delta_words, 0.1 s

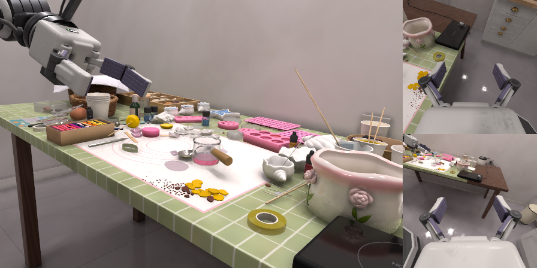R -102 4 -247, 53 14 84, 85 -19 -50, 96. L -98 52 393, 79 40 -47, -47 -12 -88, 96. Camera 1012, 1 26 97, 100 -5 0

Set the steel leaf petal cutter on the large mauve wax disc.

R left 1 tipaway 0 L left 8 down 24 away 24 tipnear 2 ccw 3 tipleft 10
